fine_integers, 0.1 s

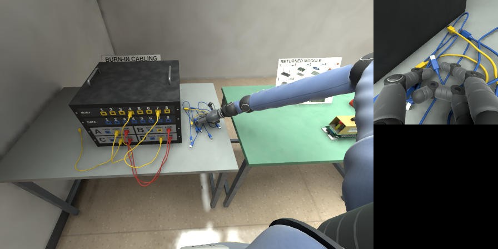R 844 -277 814, 45 59 -67, 56 -77 -29, 0, tips 0 -17 168, 15 20 178, -15 -25 119. Base. Head -14 46. Camera 134 -27 1573, 67 -16 -73, -24 -97 0
84426,-27706,81369,-24116,-6243,-8739,0,0,-1689,16848,1517,1957,17788,-1517,-2510,11874,0,0,0,-2395,8063

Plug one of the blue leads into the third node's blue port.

84344,-27649,81497,-24118,-6239,-8697,0,0,-1683,16779,1517,2357,17988,-1517,-2521,11875,-1,6,0,-2379,8057
